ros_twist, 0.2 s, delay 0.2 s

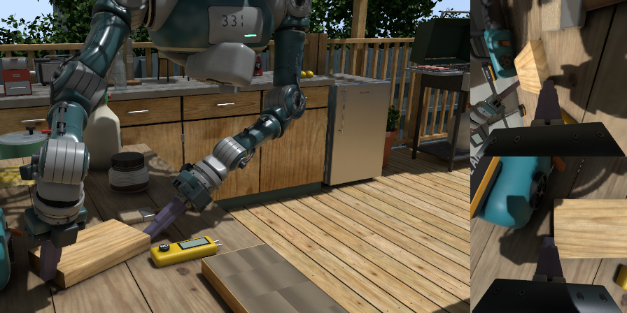R 276 -417 28, -37 -15 -92, -32 95 -3, 0. L 202 -224 22, 8 -80 -59, -10 58 -81, 0. Camera 1005 -446 431, -85 43 -29, 45 89 1

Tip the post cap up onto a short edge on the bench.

right_twist: {linear: {x: -0.101, y: 0.091, z: 0.002}, angular: {x: 0.12, y: 0.23, z: -0.49}}
right_gripper: {position: 0.000}
left_twist: {linear: {x: 0.011, y: 0.103, z: 0.004}, angular: {x: 0.05, y: -0.01, z: -0.20}}
left_gripper: {position: 0.000}
